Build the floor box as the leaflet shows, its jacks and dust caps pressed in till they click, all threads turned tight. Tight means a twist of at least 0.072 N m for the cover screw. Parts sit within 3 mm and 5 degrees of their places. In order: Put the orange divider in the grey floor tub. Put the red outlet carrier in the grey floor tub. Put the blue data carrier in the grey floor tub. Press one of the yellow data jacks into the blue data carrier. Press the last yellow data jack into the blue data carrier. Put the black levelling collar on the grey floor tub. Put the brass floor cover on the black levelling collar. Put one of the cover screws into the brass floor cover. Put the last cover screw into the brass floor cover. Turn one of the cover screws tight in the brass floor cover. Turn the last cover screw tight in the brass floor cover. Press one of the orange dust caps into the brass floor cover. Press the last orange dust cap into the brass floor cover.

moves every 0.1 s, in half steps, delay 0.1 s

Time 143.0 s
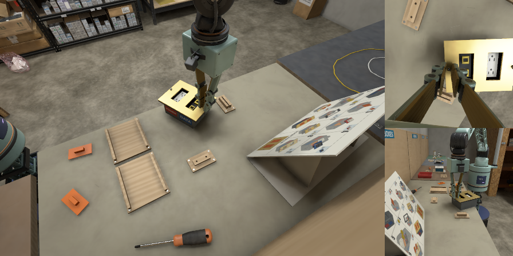C556 R511617357500600500425500566014e403482355

R500500500500416500500
R501500498500418500500
R500500500500418500500
R500500500500418500500
R500500500500416500500
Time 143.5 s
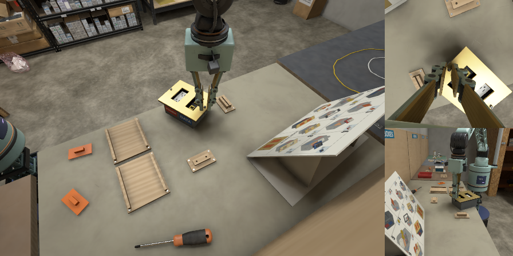C556 R511617357500600500400500494014e403482355

R500500500500416500500
R500500500500418500500
R500500500500418500500
R500500500500418500500
R500500500500416500500
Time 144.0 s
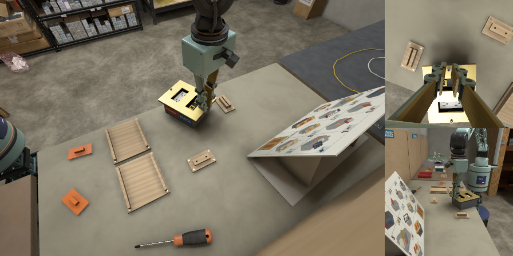C556 R511617357500600500433500425014e403482355

R500500500500420500500
R500500500500448500500
hold
hold
hold
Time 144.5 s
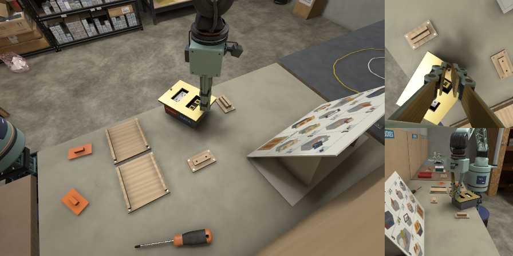C556 R511617357500600500482500402014e403482355

R500500500500500500486
hold
hold
hold
hold
